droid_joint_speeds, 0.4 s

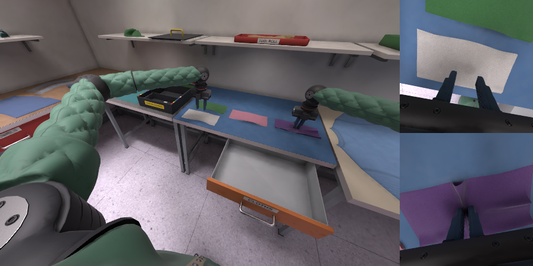R joints 92 34 -100 73 94 -81 40, 956 -239 773, 0 0 -100, -3 -100 0, 10. L joints 90 52 -91 94 90 -89 42, 836 338 833, 0 0 -100, 0 -100 0, 38. Torso joints 507. Base. Camera 141 36 1274, 69 31 -66, 41 -91 0

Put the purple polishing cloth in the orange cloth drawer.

[0.00, 0.00, 0.00, 0.00, 0.00, 0.00, 0.00, 0.82, 0.00, 0.00, 0.00, 0.00, 0.00, 0.00, 0.00, 0.66, 0.000, 0.000, 0.000, 0.000]
